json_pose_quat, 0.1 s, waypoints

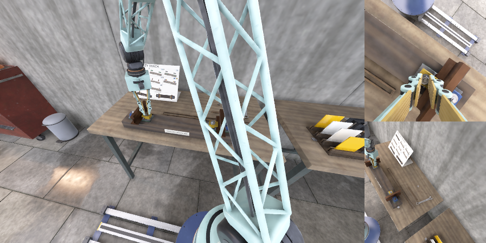R 734 188 127, 0 0 -100, 6 100 0, 18. Base. Head -20 42. Camera 59 182 597, 70 -25 -66, -34 -94 0
{"arm": {"position": [0.734, 0.188, 0.127], "rotation": [0.001, 0.028, 1.000, 0.001], "gripper": 0.018}, "base": [0.000, 0.000, 0.000], "head": [-0.344, 0.727]}

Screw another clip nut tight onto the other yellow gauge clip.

{"arm": {"position": [0.734, 0.188, 0.128], "rotation": [0.002, 0.287, 0.958, 0.001], "gripper": 0.008}, "head": [-0.333, 0.726]}
